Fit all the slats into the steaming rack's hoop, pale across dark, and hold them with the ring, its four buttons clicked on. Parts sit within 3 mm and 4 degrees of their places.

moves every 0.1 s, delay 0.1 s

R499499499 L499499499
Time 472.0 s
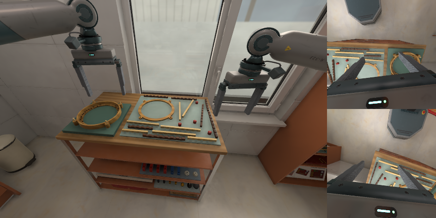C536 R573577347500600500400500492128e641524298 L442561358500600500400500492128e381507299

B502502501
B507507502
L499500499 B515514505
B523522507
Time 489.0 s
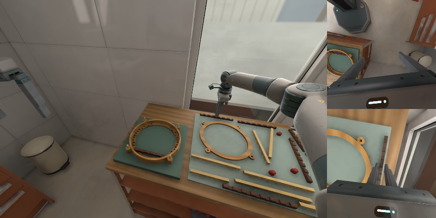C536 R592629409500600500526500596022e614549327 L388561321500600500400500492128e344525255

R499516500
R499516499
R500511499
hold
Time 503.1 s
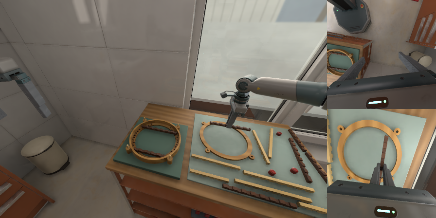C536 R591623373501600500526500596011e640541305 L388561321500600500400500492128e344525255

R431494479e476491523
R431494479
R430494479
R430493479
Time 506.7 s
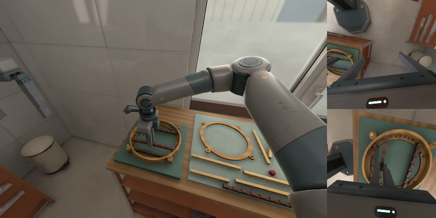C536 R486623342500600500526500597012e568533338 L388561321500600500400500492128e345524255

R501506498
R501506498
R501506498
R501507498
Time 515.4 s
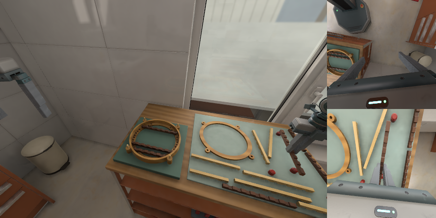C536 R646622334501600501594499465011e667554251 L388561321500600500400500492128e344525256

R425493510500477501500
R425493510500475501500e490485541
R425493510500474501500e487483545
R426494510500474501500e483481550
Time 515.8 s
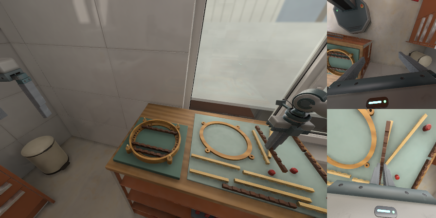C536 R622621337500600501600500492011e665550263 L388561321500600500400500492128e344525256

R427494510500474501500
R426493510500475500500
R426493510500475500500
R426493510500474500500
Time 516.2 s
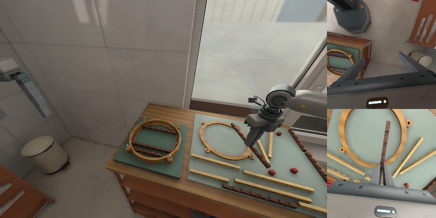C536 R596618341501600500597499523011e658544280 L388561321500600500400500492128e344525256

R426494510500474501500e465482557
R426494510500474501500
R427493510500474501500
R427493510500474501500
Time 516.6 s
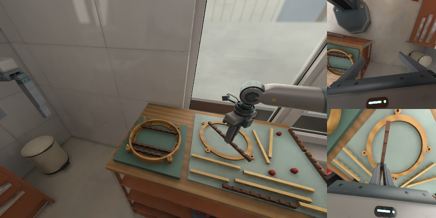C536 R572616345501600500586499551011e646538298 L388561321500600500400500492128e344524256

R427493510500474501500
R426493510500475501500e446488551
R426493510500475501500e441488549
R426494510500474501500
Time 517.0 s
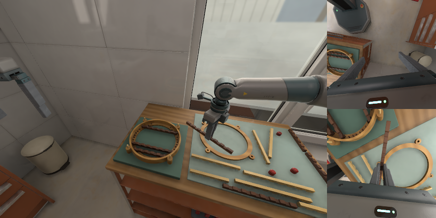C536 R548614348500600500568500573011e629535315 L388561321500600500400500492128e344525255

R427494510500474501500
R427494510501474501500
R427493510501475500500
R427494509501477500500e432496531
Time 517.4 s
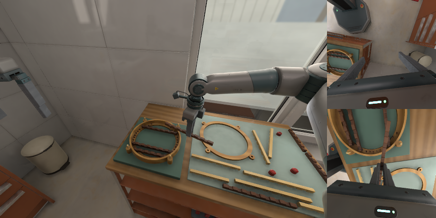C536 R528613351500600500548500588011e609533328 L388561321500600500400500492128e344525255

R427494510500480501500e430497527
R427497510500484501500
R432508510501489501500
R440519508501493501500
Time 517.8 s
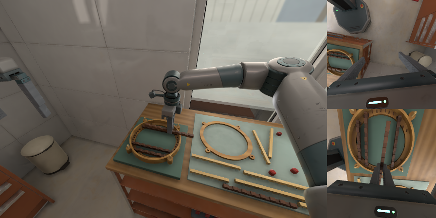C536 R504612354501600499529500596011e586532336 L388561321500600500400500492128e344524255

R458526505
R476526503
R491518501
R498510499
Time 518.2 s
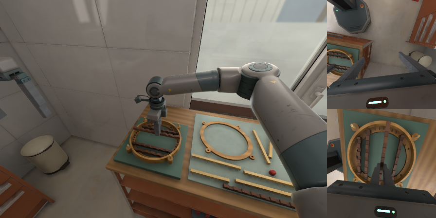C536 R493621356500600500526500596011e576538338 L389561321500600500400500492128e345524255

hold
hold
hold
hold
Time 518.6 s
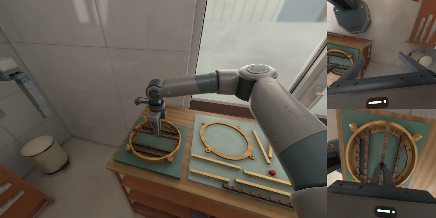C536 R493621356500600500526500596011e576538339 L388561321500600500400500492128e345524255

hold
hold
R503499499
hold
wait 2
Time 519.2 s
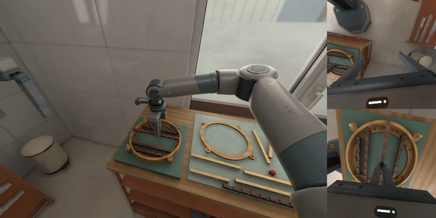C536 R494622356500600500526500596011e576538339 L388561321500600500400500492128e344524255

hold
R501500499
R501502498500499500500
R501504498
R501505498
R501506499
